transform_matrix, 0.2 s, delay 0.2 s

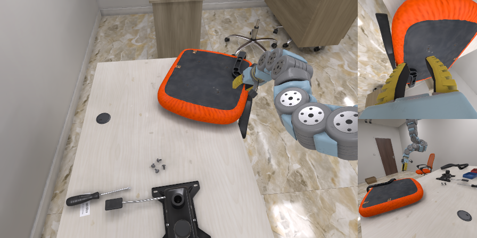R 521 -3 185, 50 -3 -86, 48 84 24, 41. Base. Camera 47 593 854, 54 -32 -78, -52 -85 -2
matrix: -0.722 0.477 0.502 0.521 0.534 0.845 -0.033 -0.003 -0.440 0.244 -0.864 0.185; gripper: 0.041
base: 0.000 0.000 0.000

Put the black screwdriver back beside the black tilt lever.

matrix: -0.786 0.349 0.511 0.462 0.339 0.934 -0.117 0.049 -0.518 0.081 -0.852 0.169; gripper: 0.040
